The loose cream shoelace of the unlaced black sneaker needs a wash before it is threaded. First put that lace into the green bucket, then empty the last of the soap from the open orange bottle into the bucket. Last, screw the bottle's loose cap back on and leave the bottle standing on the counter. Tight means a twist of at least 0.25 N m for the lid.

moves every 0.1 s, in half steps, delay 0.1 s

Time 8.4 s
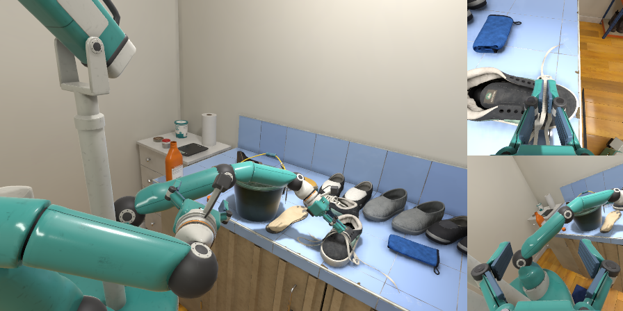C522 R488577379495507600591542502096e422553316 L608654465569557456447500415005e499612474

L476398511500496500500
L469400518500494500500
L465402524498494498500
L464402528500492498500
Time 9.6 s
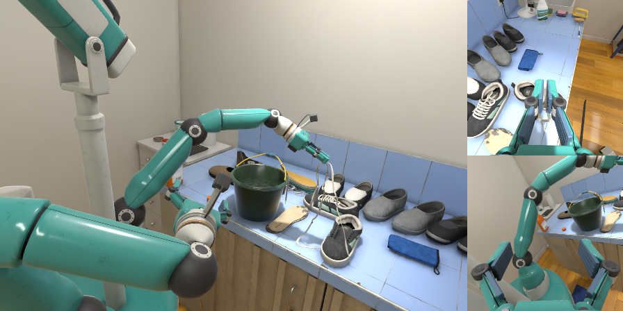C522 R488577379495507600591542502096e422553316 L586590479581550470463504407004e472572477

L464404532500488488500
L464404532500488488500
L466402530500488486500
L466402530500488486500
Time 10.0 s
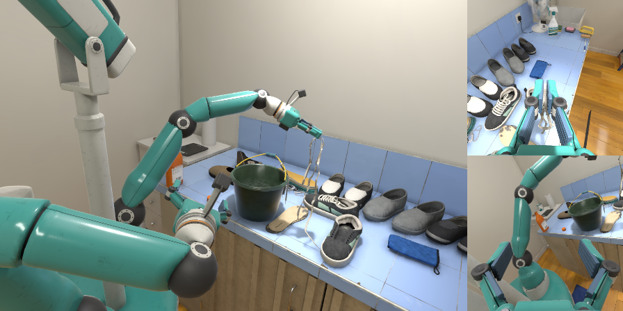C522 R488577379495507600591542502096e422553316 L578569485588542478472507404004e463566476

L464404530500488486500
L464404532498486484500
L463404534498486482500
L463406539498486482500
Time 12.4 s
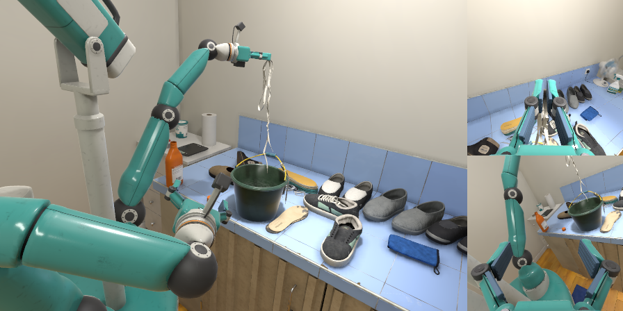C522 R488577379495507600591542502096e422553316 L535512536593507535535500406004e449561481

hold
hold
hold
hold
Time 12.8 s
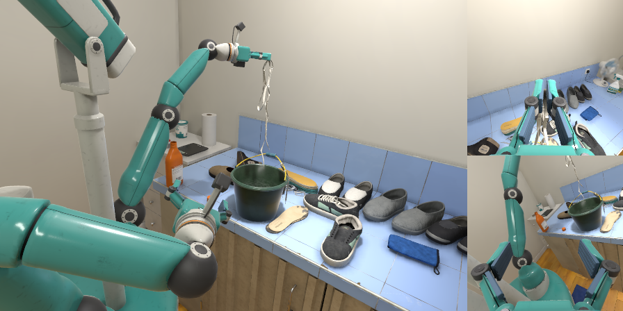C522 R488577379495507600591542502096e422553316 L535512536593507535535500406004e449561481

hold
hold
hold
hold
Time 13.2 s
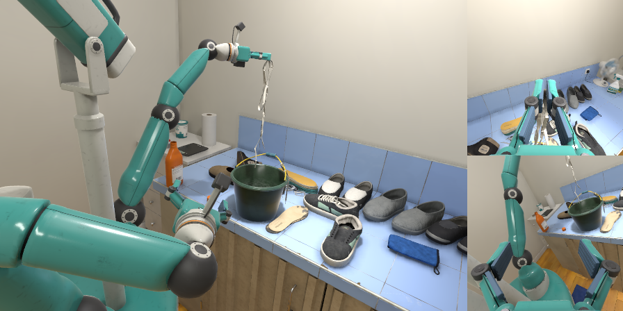C522 R488577379495507600591542502096e422553316 L535512536593507535535500406004e449561481

hold
hold
hold
hold
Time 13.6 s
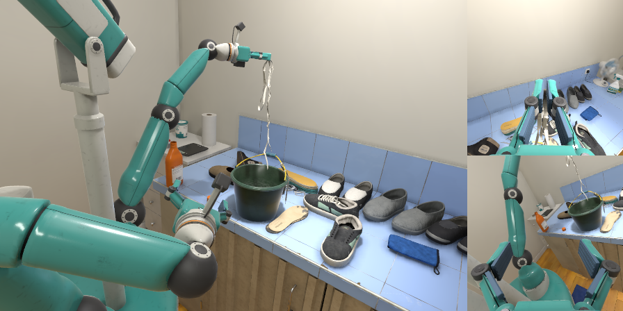C522 R488577379495507600591542502096e422553316 L535512536593507535535500406004e449561481

hold
hold
hold
hold
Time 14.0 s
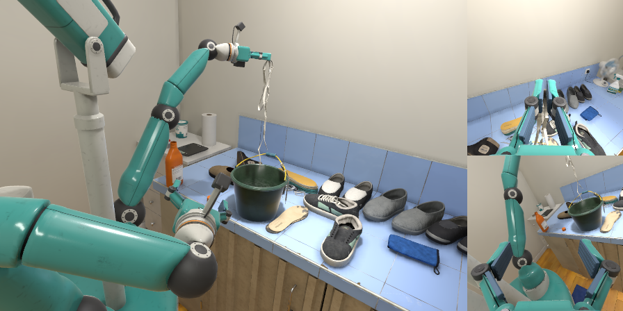C522 R488577379495507600591542502096e422553316 L535512536593507535535500406004e449561481

hold
hold
hold
hold
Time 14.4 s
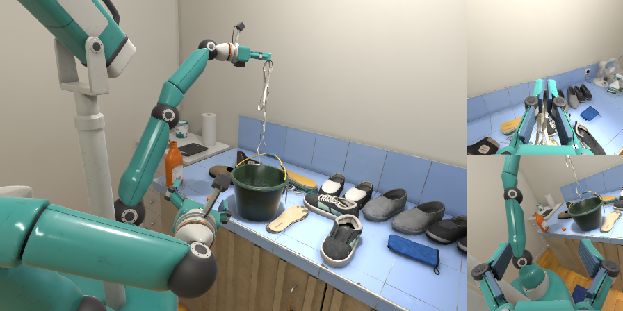C522 R488577379495507600591542502096e422553316 L535512536593507535535500406004e449561481

hold
hold
hold
hold
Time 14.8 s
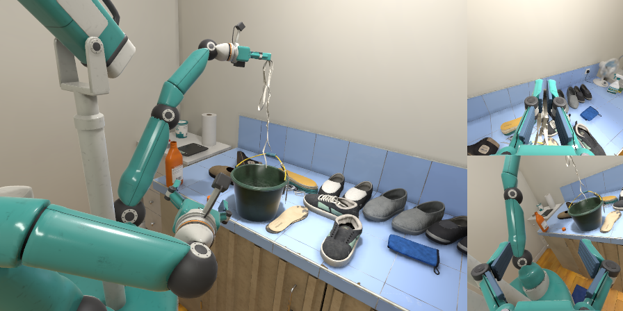C522 R488577379495507600591542502096e422553316 L535512536593507535535500406004e449561481

hold
hold
hold
hold
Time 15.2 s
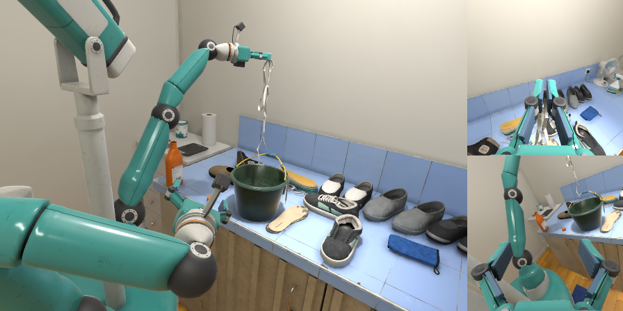C522 R488577379495507600591542502096e422553316 L535512536593507535535500406004e449561481

hold
hold
hold
hold
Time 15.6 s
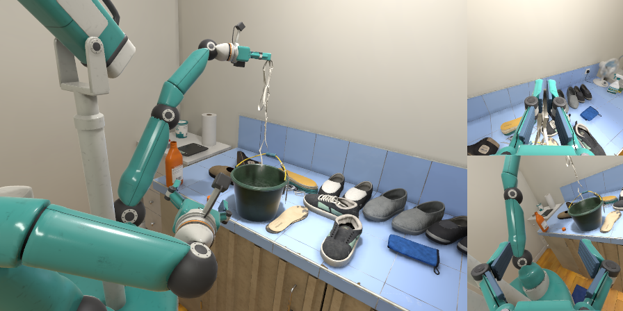C522 R488577379495507600591542502096e422553316 L535512536593507535535500406004e449561481

hold
hold
hold
hold
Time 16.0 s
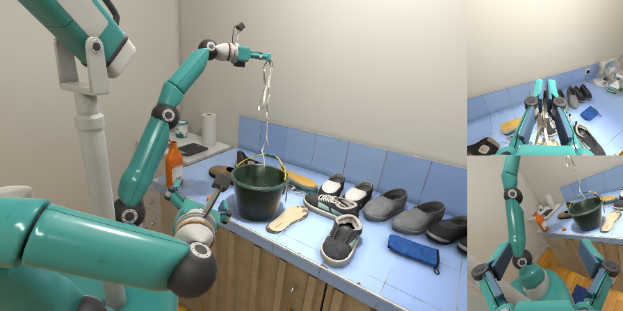C522 R488577379495507600591542502096e422553316 L535512536593507535535500406004e449561481

hold
hold
hold
hold
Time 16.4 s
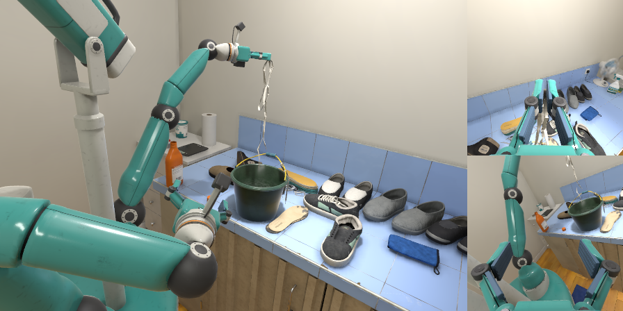C522 R488577379495507600591542502096e422553316 L535512536593507535535500406004e449561481

hold
hold
hold
hold
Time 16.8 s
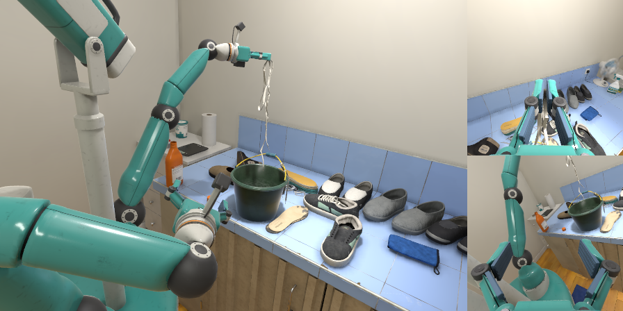C522 R488577379495507600591542502096e422553316 L535512536593507535535500406004e449561481

hold
hold
hold
hold
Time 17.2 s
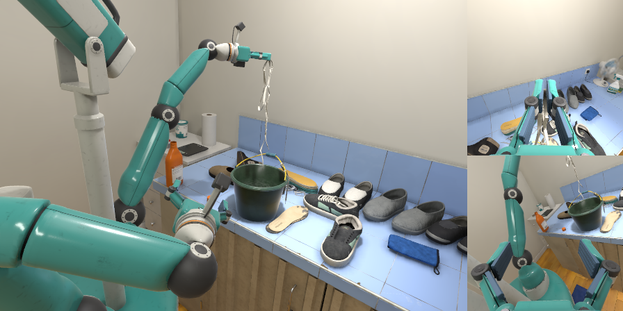C522 R488577379495507600591542502096e422553316 L535512536593507535535500406004e449561481

hold
hold
hold
hold
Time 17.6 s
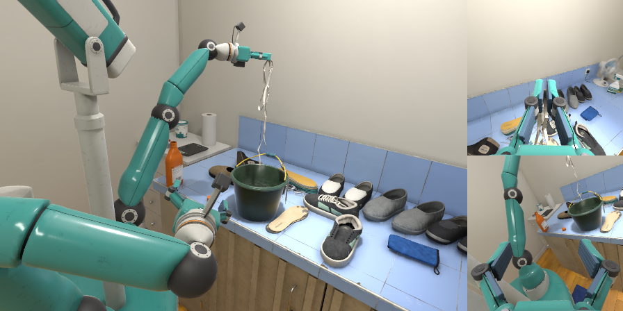C522 R488577379495507600591542502096e422553316 L535512536593507535535500406004e449561481

L501526504499500508500
L503556504496502516500
L502580502493502521500
L502596502491502523500
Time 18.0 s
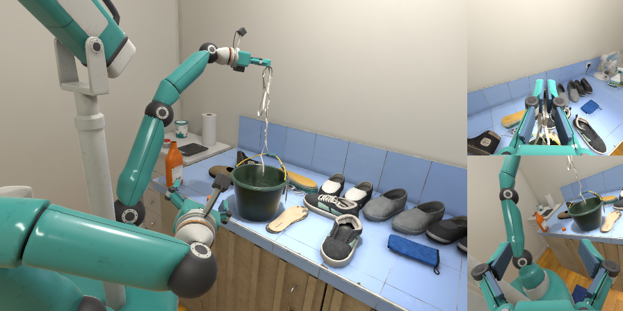C522 R488577379495507600591542502096e422553316 L536520536593515534535501406004e444559480

L502606502491500523500
L502612500493500525500
L502614500493500525500
L502612502493500523500
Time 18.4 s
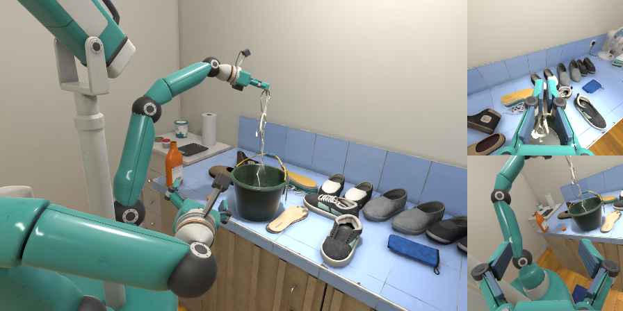C522 R488577379495507600591542502096e422553316 L536543536589532533534502406004e435556477

L502612502493500521500
L502612500493500521500
L502612500493500519500
L502610502491502519500
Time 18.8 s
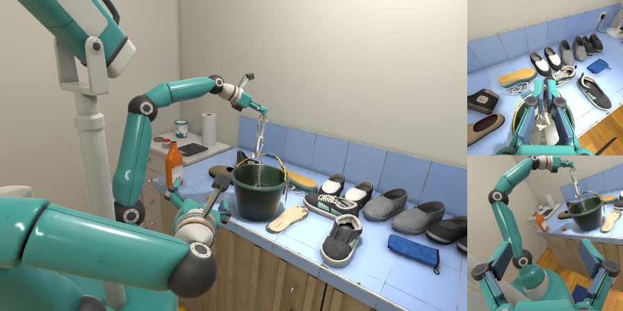C522 R488577379495507600591542502096e422553316 L536567535583547531534502406004e432555477

L502612502491502519500
L502612502494500517500
L504610503494500517500
L504608503494500517500
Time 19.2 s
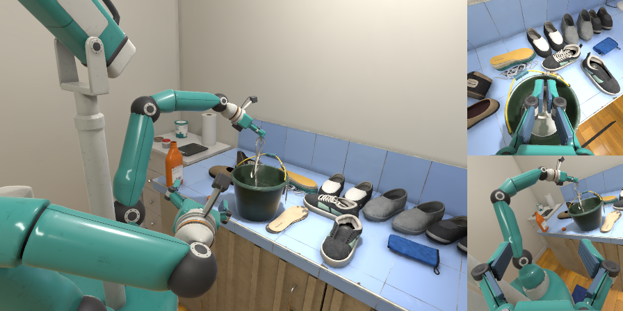C522 R488577379495507600591542502096e422553316 L536592535576559528533502406004e433556478

L503604504494500515500
L505596507494500513500
L505592509494500511500
L507592509496500512500
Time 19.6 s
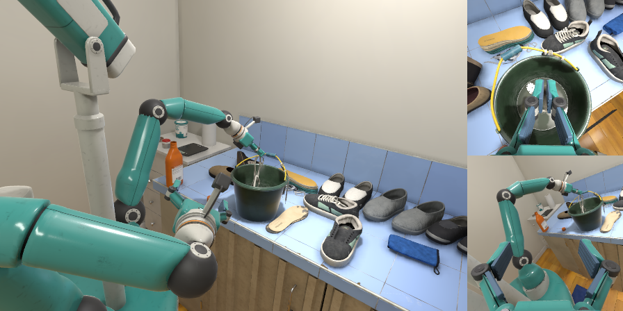C522 R488577379495507600591542502096e422553316 L537614535569568525533501406004e439559482

L509590511496500512500
L509588511496500512500
L507580509497500510500
L505568507497500508500
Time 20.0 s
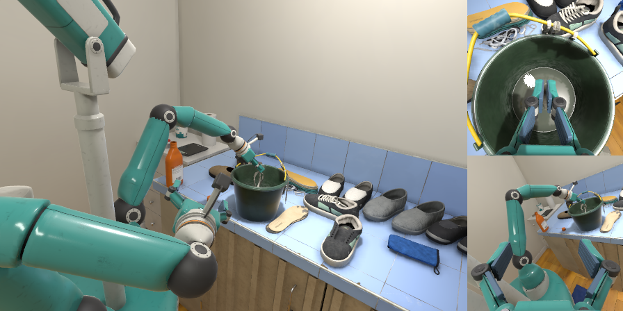C522 R488577379495507600591542502096e422553316 L539633537563574523533501406004e446564487

L505548509
L503534506498498502500
L501518504
L499506504500500502500
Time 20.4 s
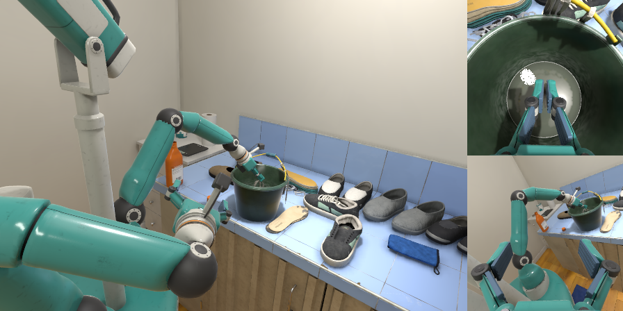C522 R488577379495507600591542502096e422553316 L540643538561576522533500406004e450568491

hold
hold
hold
hold
L501500504
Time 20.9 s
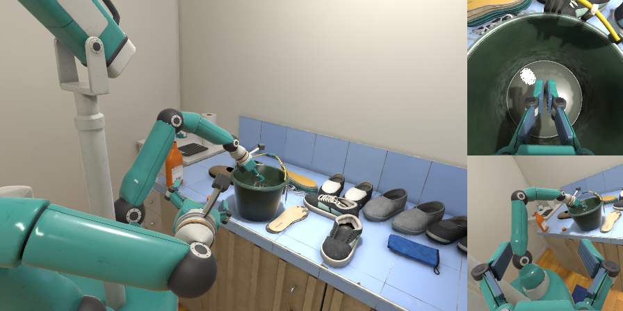C522 R488577379495507600591542502096e422553316 L540643538560577522533501406004e451568491

hold
hold
hold
L499500504
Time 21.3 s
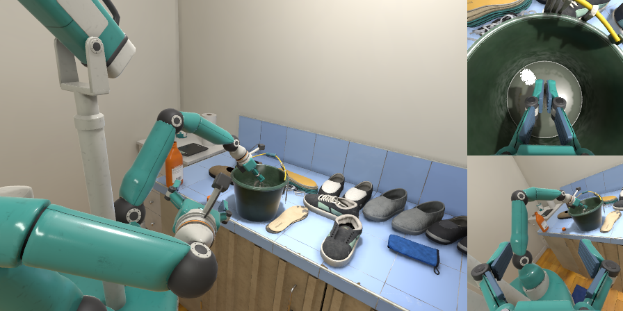C522 R488577379495507600591542502096e422553316 L540643538560577522533501406004e451568491

hold
hold
hold
hold
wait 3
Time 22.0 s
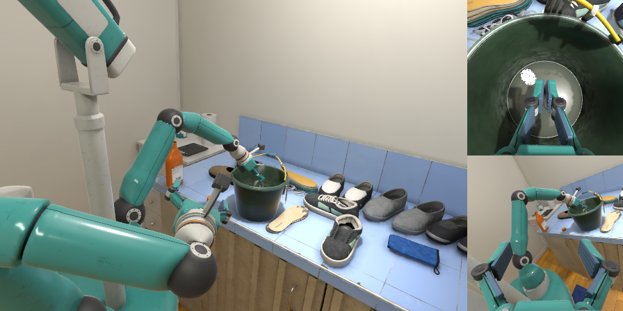C522 R488577379495507600591542502096e422553316 L540643538560577522533501406004e451568491

hold
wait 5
L498498502500500500540
L494492501500502498540
L488484498500502498540
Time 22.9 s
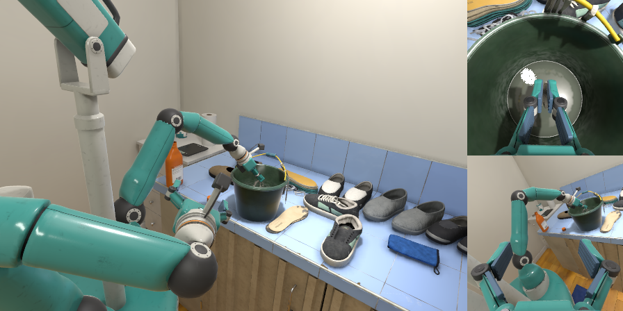C522 R488577379495507600591542502096e422553316 L540643538560577522533501406009e450568491

L480474497498502498540
L473460492498504498540
L461448491499506496540
L445440489499506494540
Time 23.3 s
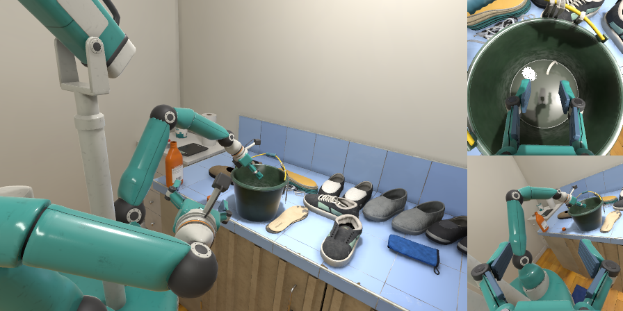C522 R488577379495507600591542502096e422553316 L535635536563575520531500405044e445565488

L431436489499506492540
L416450495497504494540
L402474505494500497530
L397500515492494499500
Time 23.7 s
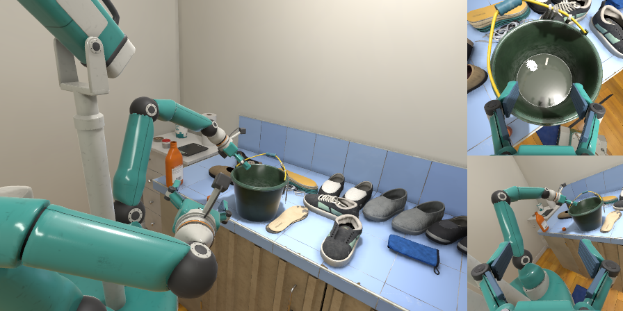C522 R488577379495507600591542502096e422553316 L518624534567572517528497404086e432557481

L397516519490492501500
L396524521490488501500
L396526523492486501500
L394528522492484499500
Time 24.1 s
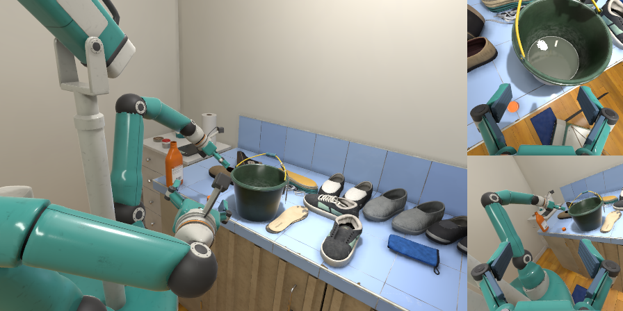C522 R488577379495507600591542502096e422553316 L496626537567572518535491407096e423554474

L394528524494482499500
L396528525496478497500
L396528525497476496500
L396526525499474496500
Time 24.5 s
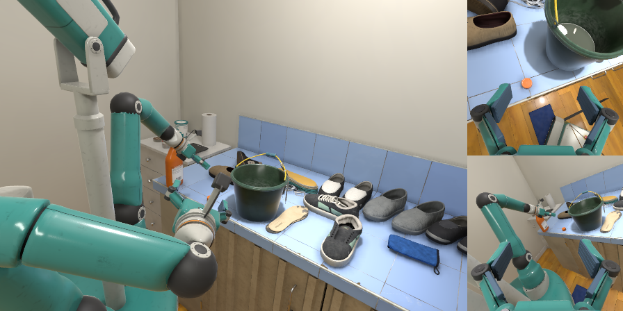C522 R488577379495507600591542502096e422553316 L473631541566571525547486413096e421552470

L396526525501474496500
L399530529505472495500
L402532538507472493500
L407536550509474493500
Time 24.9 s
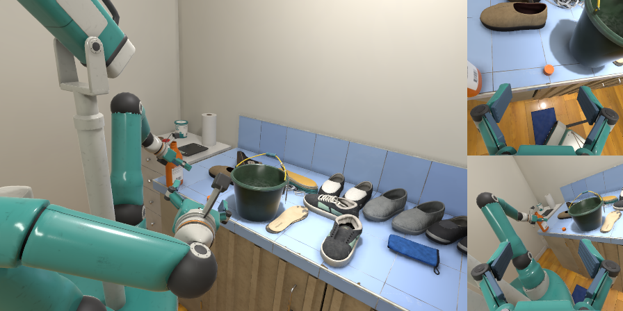C522 R488577379495507600591542502096e422553316 L450637546564567539563485424096e421552470

L413540561511478491500
L422542570515482492500
L429542577519484492500
L439542579521486495500
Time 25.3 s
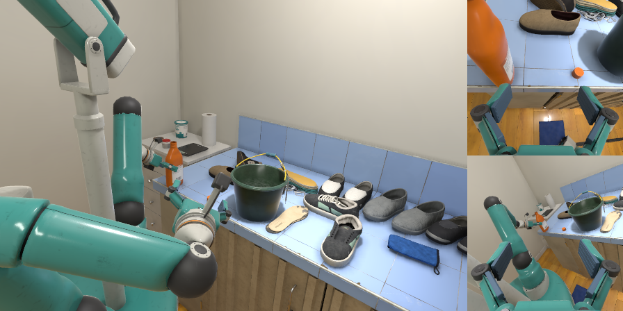C522 R488577379495507600591542502096e422553316 L432645559561558555572488432096e417558482

L449542578523488497500
L459536569521490497500
L466530556518492498500
L474520541514494500500
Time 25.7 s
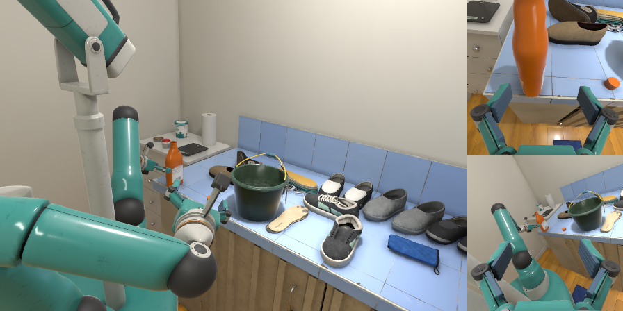C522 R488577379495507600591542502096e422553316 L421653574558546567577495437096e410568496

L484514528510496501500
L494508515
L499504508502498500500
hold
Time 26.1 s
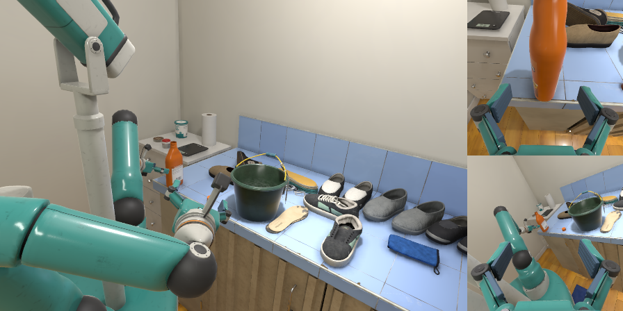C522 R488577379495507600591542502096e422553316 L418655579556542571578500438096e407574501

hold
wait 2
L504500503
L504500501
hold
